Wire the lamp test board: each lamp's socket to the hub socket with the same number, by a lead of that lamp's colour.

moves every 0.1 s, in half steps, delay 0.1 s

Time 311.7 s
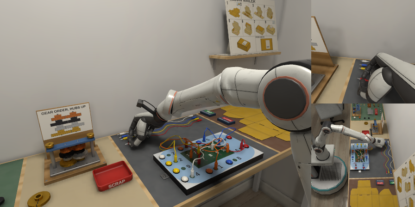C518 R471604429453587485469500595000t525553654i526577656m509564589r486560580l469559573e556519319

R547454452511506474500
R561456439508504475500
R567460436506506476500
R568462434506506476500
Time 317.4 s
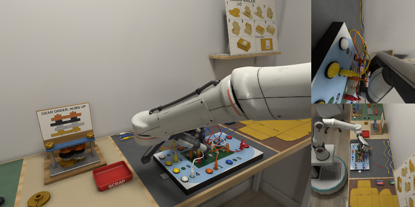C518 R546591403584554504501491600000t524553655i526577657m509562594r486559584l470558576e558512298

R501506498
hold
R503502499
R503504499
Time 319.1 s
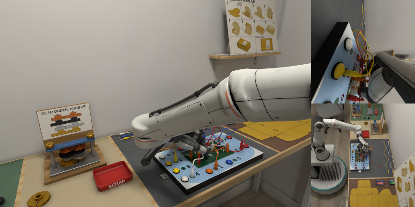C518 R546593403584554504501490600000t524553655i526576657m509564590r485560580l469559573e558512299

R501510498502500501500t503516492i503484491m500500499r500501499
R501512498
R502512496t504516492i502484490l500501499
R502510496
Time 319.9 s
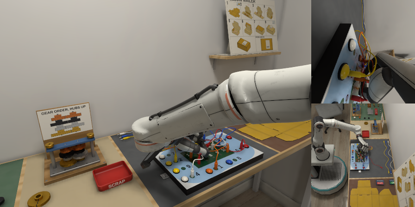C518 R546595403583555505501489599000t521554655i526577658m509564589r486561580l468560572e558512299

R503500499t506520490i504480488
Rt506521489i505480487
R503502499
R503506499i505479486
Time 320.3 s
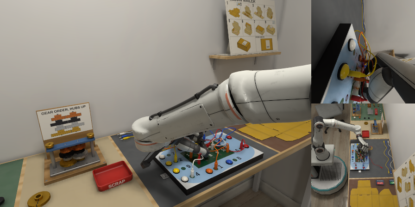C518 R546595403583555505501489599000t521554655i526577658m509564589r486561580l468560572e558512299

R503510499
R503512499
hold
hold
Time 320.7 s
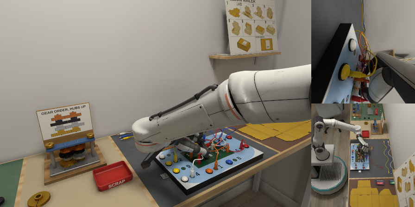C518 R546595403583555506501488599000t520554654i526577658m509564589r486561580l468560572e558512299

hold
hold
hold
R502510496
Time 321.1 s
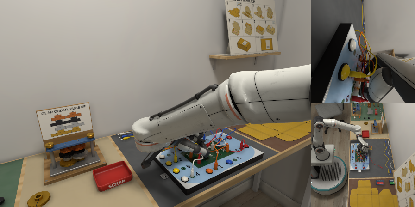C518 R546595403583555506501488599000t520554654i526577658m509564589r486561580l468560572e558512299

hold
hold
hold
R504504497t506519490i504481487m500500501l501499501
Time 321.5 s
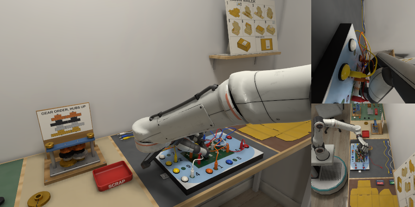C518 R546595403583555506501488599000t520554654i526577658m509564589r486561580l468560572e558512299

R504500497t505510495i502490493m500501504r500499502l502498504
Rt504499499i500502497m500496509r500497509l502496506
R503498499t504495500i499508499m500498513r500497512l501498507
R505488498500500500500t504494500i499508499r500498509l500499505
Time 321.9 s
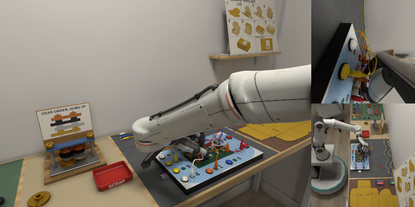C518 R546595403583555505501489599000t522554654i526579656m509561596r486559585l470556577e558512299

R507478499t502494501m500501506r500499506l500500502
R510476498501500503500t501496501i500501500m500500503l500500502
R509480500t500497501m500500502l501500502
R507488499t499500500l501500502
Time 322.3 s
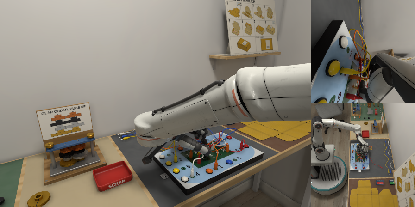C518 R548591403583556505501489599005t525547655i525585656m509561604r486557593l469556581e560512297

Rt499502500l501500502
Rl500500502
Rt500503500i500497500l500499502
Rt500505500i500495500
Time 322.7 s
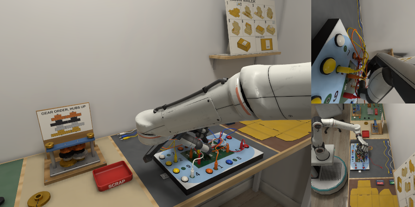C518 R548590403583556505501489599003t524549655i526585656m509561605r486557594l469556584e561512296

hold
Rt500504500i501495500l501500500
Rt500503500i501495500
Rt500503500i501495500
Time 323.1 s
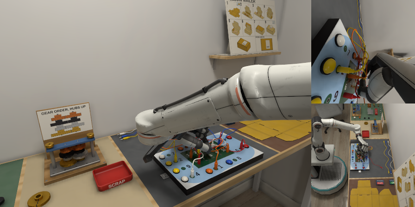C518 R548590403583556505501489599000t525554655i526579657m509561605r486557594l470555585e561512296

Rt500504500i500495500
Rt500504500i500497500
Rt500501499i500499499
R503502499t500502498i500497498m500500498r500500498l500500498
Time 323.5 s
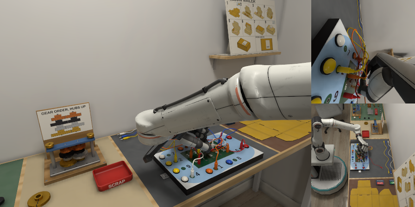C518 R548590403583556505501489599000t524557655i526575657m509561605r486557594l470555584e561512296

R503508499m500500496r500500496l500500497
R503512499m500500495r500500496l501500496
R503514499m500500496r500500496l501501497
R504512497i500497499m500500496r500501497l501501497
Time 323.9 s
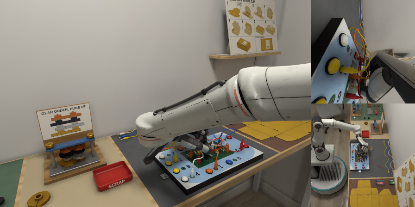C518 R548592403583556505501489599000t524557654i527574656m509562601r486557590l470556581e560512297

R504510497r500501497l500501498
Rt501504498i501496498r500501498
Rt502509496i502492496m499501498r500501498l500501499
Rt502512494i502489493m499501497r500501497l500501497
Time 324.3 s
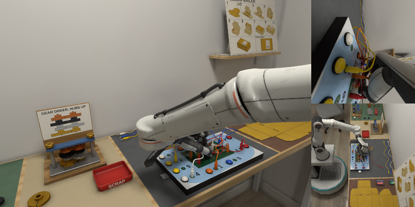C518 R549594402583556505501489599000t524557654i527574656m510562597r486558587l470557578e560512297

Ri502489494m500500496r500501496
Rm500500496r499501496l501501497
Rm500500496r499501496l500501497
Rt502511495m500501497
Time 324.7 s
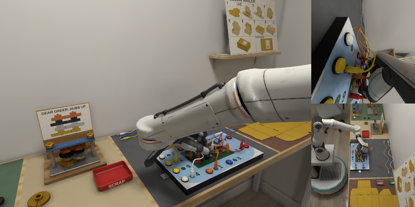C518 R549594402583556505501489599000t524558654i528573656m509562593r486559583l470558575e560512297

Rm500501497r500502498l500501498
Rt502510496i501490495m500501498r500502498
Rt502509496i501492495
Rt502508497
Rt501504498i499496497m500499504r500499502l501499502
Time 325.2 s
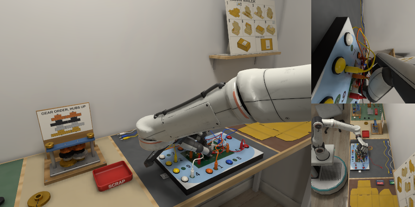C518 R549594402583556505501489599000t524558654i528573657m509564589r486561580l469560572e560512297

Rt501496500i499505499m500499508r500498505l501498504
Rt500490501i498511500m500496512r500497511l501497510
Ri498511501m500499507r500498507l501498506
Rt500491501i498507501l500499503
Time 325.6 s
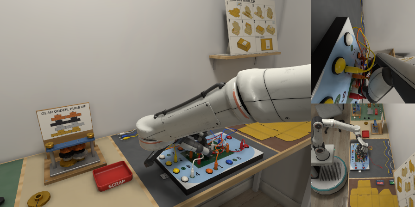C518 R548594402583556505501489599000t524555653i527578656m509562597r486558585l469557577e560512297

Rt501494501m500500503r500500503l500500502
Rt502495501m500500503
Rm500500503r500500503l501500502
Rt503496502m500501503r500500503l501500502
